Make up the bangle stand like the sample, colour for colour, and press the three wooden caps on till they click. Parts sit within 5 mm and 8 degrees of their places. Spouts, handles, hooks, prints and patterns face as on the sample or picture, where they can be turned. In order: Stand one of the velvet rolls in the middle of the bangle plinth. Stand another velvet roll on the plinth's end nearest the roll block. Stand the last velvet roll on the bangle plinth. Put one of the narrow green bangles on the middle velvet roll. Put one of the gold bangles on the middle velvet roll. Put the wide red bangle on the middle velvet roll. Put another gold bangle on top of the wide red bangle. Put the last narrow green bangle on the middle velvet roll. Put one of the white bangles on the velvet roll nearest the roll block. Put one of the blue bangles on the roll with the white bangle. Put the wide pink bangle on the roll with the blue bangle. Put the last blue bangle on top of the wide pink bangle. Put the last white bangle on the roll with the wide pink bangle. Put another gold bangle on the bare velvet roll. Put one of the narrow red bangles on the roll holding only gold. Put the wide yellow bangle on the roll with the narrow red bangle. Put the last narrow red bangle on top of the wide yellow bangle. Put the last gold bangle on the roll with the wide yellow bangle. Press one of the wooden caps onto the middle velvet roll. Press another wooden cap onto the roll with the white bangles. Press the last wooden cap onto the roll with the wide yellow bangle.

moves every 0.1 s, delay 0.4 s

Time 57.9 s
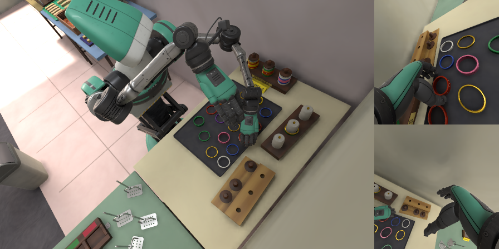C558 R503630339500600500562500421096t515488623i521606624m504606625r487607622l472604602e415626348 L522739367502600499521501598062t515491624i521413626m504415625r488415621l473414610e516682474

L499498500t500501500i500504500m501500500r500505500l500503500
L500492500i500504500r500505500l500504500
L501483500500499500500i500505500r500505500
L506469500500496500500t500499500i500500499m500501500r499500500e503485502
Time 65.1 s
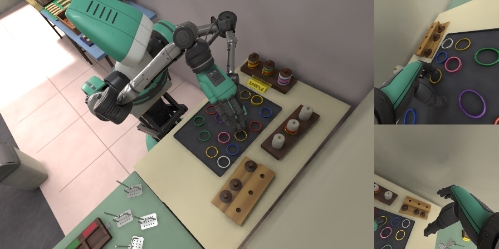C558 R503630339500600500562500421096t515488623i521606624m504606625r487607622l472604602e415626349 L512732382502600499485501599069t515495624i521411625m504411626r487411621l473411609e514676491

L501509500
L499504500
hold
hold
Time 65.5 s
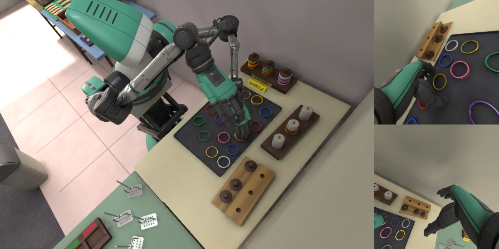C558 R503630339500600500562500421096t515488623i521606624m504606625r487607622l472604602e415626349 L515735376501600500485500599069t515495624i521411625m504410626r487411621l473411609e515677486

hold
L501490498
L503483494
L506490487
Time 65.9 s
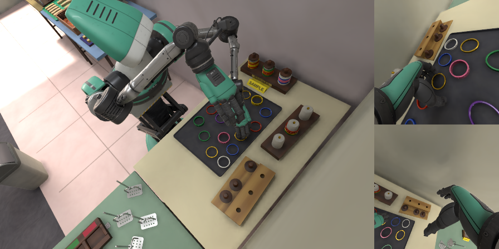C558 R503630339500600500562500421096t515488623i521606624m504606625r487607622l472604602e415626349 L515736376501600500485501599069t515495624i521411625m504410626r487411621l473411609e515678486

L507503483
L505511487
L502511495
L500506500
